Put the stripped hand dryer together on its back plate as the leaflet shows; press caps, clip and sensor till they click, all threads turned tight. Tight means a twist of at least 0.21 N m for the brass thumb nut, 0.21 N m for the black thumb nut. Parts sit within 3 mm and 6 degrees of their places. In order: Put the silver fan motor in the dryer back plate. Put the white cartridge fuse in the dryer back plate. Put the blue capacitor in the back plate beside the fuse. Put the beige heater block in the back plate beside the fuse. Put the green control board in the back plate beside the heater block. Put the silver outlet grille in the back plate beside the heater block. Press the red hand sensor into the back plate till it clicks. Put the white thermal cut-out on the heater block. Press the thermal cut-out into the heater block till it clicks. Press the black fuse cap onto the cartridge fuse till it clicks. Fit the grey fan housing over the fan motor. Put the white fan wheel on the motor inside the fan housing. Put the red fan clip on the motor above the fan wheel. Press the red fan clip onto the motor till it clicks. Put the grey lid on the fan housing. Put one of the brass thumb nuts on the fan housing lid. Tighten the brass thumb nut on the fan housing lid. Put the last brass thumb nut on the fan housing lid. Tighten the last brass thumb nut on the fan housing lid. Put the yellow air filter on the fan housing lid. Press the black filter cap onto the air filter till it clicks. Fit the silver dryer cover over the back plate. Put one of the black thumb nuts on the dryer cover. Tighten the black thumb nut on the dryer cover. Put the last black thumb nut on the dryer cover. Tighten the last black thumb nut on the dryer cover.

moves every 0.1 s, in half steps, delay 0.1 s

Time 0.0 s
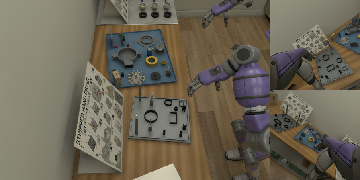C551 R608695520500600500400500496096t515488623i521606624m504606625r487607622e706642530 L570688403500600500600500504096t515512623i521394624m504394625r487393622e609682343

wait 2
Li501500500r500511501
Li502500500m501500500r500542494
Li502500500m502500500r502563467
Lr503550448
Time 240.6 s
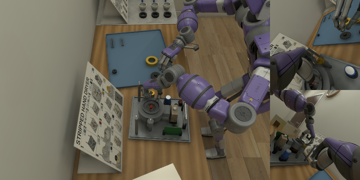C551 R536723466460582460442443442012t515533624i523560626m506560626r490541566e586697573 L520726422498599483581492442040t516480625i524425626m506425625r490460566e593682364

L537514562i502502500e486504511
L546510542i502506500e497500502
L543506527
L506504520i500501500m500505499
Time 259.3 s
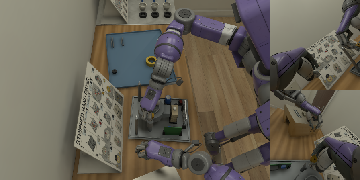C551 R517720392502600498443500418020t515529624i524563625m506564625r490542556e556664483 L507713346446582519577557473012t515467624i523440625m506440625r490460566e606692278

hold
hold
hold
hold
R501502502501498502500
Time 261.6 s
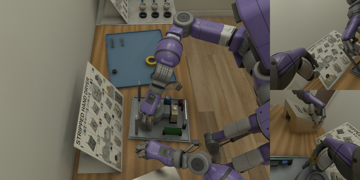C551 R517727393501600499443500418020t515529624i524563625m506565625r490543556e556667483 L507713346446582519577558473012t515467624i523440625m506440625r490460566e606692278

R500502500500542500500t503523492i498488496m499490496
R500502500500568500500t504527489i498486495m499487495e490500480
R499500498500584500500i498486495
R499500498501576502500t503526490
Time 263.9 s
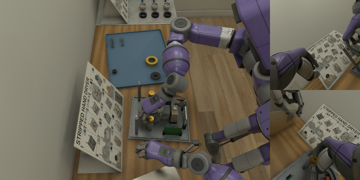C551 R517727393499600499404499473033t515523624i524571626m506571626r490540565e552669475 L507713346446582519577557473012t515467624i523440625m506440625r490460566e606692278

R507506470519500497500t500496500i500504500m500504500e479482437
R515510445537500495500
R536506451533500496500
R544500491
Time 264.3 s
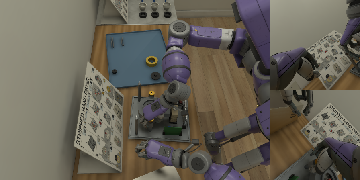C551 R519728387501599514404505474040t515519624i524574626m506574626r490540566e548667464 L507713346446582519577558473012t515467624i523440625m506440625r490460566e606692278

R521494525503500501500
R486492542
R471492551
R477492564e517488560
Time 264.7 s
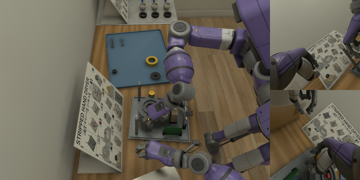C551 R521727391501598517404506473044t515519624i524575626m508580626r490540566e548666463 L507713346446582519577558473012t515467624i523440625m506440625r490460566e606692278

R495492560m498493498e517484553
R504492547i498495499m499497499e515490543
R486498516i499494499m500499500e505500516
R465504482m500501500e493504481
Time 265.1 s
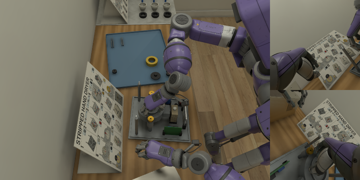C551 R520726401501598517404506474041t515519624i524576626m506574625r490540566e551664474 L507713346446582519577558473012t515467624i523440625m506440625r490460566e606692278

R480514432i500501500e478510431
R517516399i500501500m500501500e473514406
R546512423e483510432
R551502475e495502482
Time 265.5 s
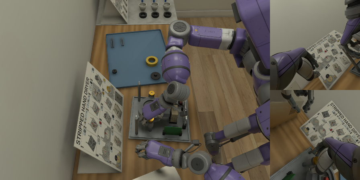C551 R519728388502598517404506474041t515518624i524575625m506574625r490540566e548665463 L507713346446582519577557473012t515467624i523440625m506440625r490460566e606692278

R520494520e504494521
R488494541e509496540
R469490553e513492551
R474490567e517490560
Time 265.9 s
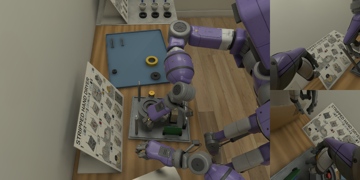C551 R522727391501599517404506473044t515518624i524575625m508580626r490540566e548665463 L507713346446582519577558473012t515467624i523440625m506440625r490460566e606692278

R495492560m498493499e518492558
R504492547i499496500m500497500e515494543
R487496517i499494500m500499500e506498517
R466504484i500498500m500501500e493504481
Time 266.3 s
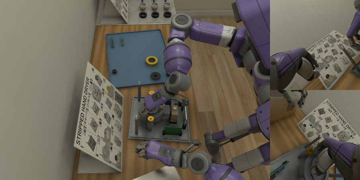C551 R520726401501599517404506474041t515518624i524575625m506574625r490540566e551664474 L507713346446582519577558473012t515467624i523440625m506440625r490460566e606692278

R480514432m500501500e478510436
R515518400i500501500e473512406
R546512426e483508432
R550502478
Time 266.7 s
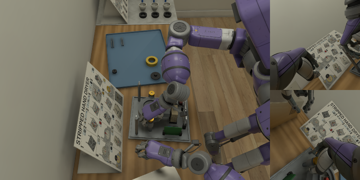C551 R519728388502598517404506474041t515518624i524574625m506574625r490540566e548665463 L507713346446582519577557473012t515467624i523440625m506440625r490460566e606692278

R521496522
R487494539
R471490551
R474490567
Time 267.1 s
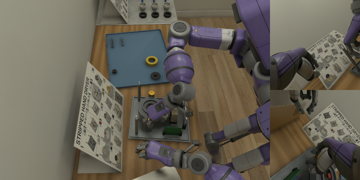C551 R523728389501599517404506473043t515518624i524575625m508578626r490540566e548666463 L507713346446582519577558473012t515467624i523440625m506440625r490460566e606692278

R495490563m498493499e518488555
R503492550m500497499
R488496515i499495500
R465506482i500498500m500501500
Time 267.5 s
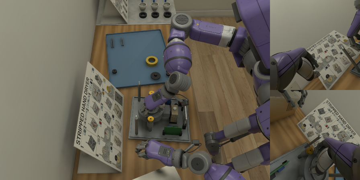C551 R520726402501599517404506474041t515518624i524575625m506574625r490540566e551664474 L507713346446582519577558473012t515467624i523440625m506440625r490460566e606692278

R480514432
R515518400e473512406
R546510426i500501500e483504432
R551500475m501502500e495498482
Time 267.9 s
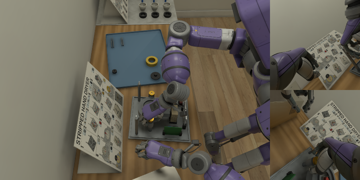C551 R519729388502598517404506474041t515518624i524574625m506574625r490540566e548666463 L507713346446582519577557473012t515467624i523440625m506440625r490460566e606692278

R521494522e505494518
R487494539
R471492551
R474492567
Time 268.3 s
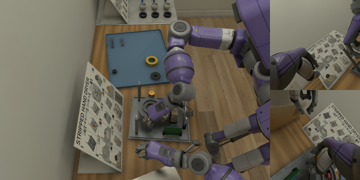C551 R522728390501599517404506473044t515518624i524575625m508579626r490540566e548665463 L507713346446582519577558473012t515467624i523440625m506440625r490460566e606692278

R495490563m498494499
R505492549i499496499
R486498516i499495499
R465504482i500497500m500500501e493498481
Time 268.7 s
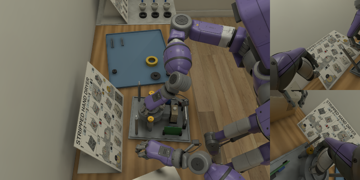C551 R520726402501598517404506474042t515518624i524575625m506574625r490540566e551664474 L507713346446582519577558473012t515467624i523440625m506440625r490460566e606692278

R480512432i500499500m500501500e478502431
R515516400i500501500e473508406
R546512426i500501500e483510432
R550502478e496502483
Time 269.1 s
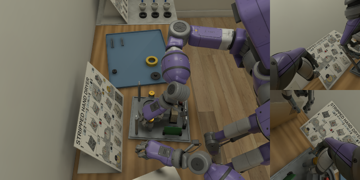C551 R519729388502598517404506474041t515518624i523574625m506574625r490540566e548665463 L507713346446582519577557473012t515467624i523440625m506440625r490460566e606692278

R523496521
R488496541
R470494554
R474492567m498496500
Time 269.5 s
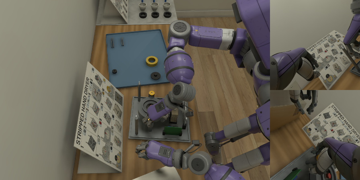C551 R522728391501599517404506473044t515518624i524575625m508580626r490540566e548665463 L507713346446582519577558473012t515467624i523440625m506440625r490460566e606692278

R495490560m499493499
R504492547i499495500m500497500e515488543
R487496517i499494500m501500500
R464502488m500501500
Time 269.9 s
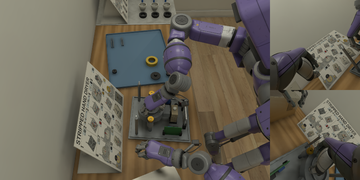C551 R520726401501599517404506474042t515518624i524575625m507575625r490540566e551664474 L507713346446582519577558473012t515467624i523440625m506440625r490460566e606692278

R474510462i500500499
R500512448i500501500
R510508460
hold
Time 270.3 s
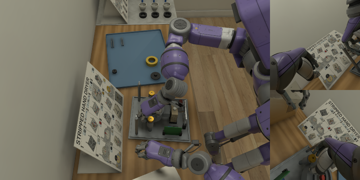C551 R516728395502598518404506474041t515518624i523574625m506575625r490540566e549665468 L507713346446582519577557473012t515467624i523440625m506440625r490460566e606692278

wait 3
Rm500502500
hold
R501500497
R505502478m501503501
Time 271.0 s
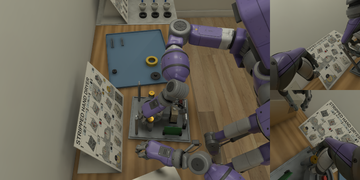C551 R517728393501598517404506474041t515518624i523575626m506574625r490540566e549666466 L507713346446582519577558473012t515467624i523440625m506440625r490460566e606692278

R512506452e490500454
R530504457
R545500488m500500499
R526496519m499499499
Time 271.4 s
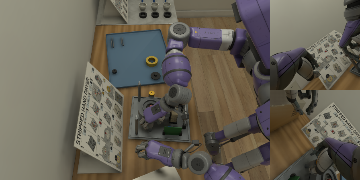C551 R520729386501598517404506474042t515518624i523575626m507576626r490540566e547666460 L507713346446582519577557473012t515467624i523440625m506440625r490460566e606692278

R492494536
R472492549
R472490565m499497500e516488559
R490490563m499494499e518486558
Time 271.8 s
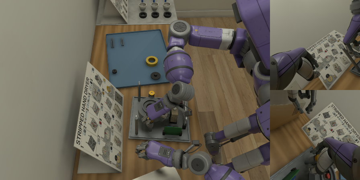C551 R521728391501598517404506473044t515518624i523575626m507580626r490540566e549665465 L507713346446582519577558473012t515467624i523440625m506440625r490460566e606692278

R504492552
R492498521i500495499m500499500
R466502491
R475512442i500499500
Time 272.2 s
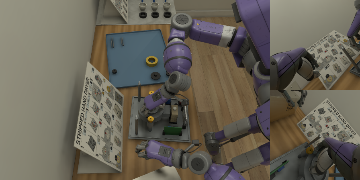C551 R519726401501599517404506474041t515518624i524575625m506574625r490540566e551664474 L507713346446582519577558473012t515467624i523440625m506440625r490460566e606692278

R509518402i500501500e473512406
R542514417e481506425
R551500465m501504500e493498471
R529498515
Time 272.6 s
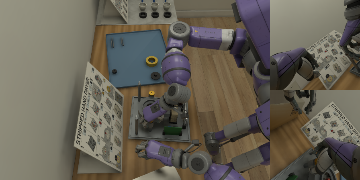C551 R519729387501598517404506474041t515518624i524574625m506574625r490540566e547666460 L507713346446582519577557473012t515467624i523440625m506440625r490460566e606692278

R493494538
R474492549
R472490565m498497500
R490490563m498494499
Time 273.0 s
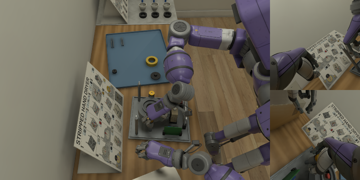C551 R521728392501598517404506473044t515519624i524575625m508580626r490540566e549665465 L507713346446582519577558473012t515467624i523440625m506440625r490460566e606692278

R503492553e518488550
R493498523i499494500
R466502491
R475512442i500499500
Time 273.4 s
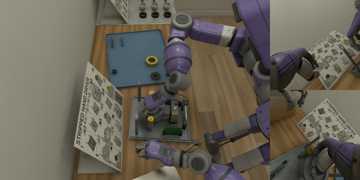C551 R519726401501599517404505474041t515518624i524575625m506575625r490540566e552663474 L507712346446582519577558473012t515467624i523440625m506440625r490460566e606692278

R508516400i500501500m500501500e472512404
R542514417e481508425
R552502462e493500471
R529496515
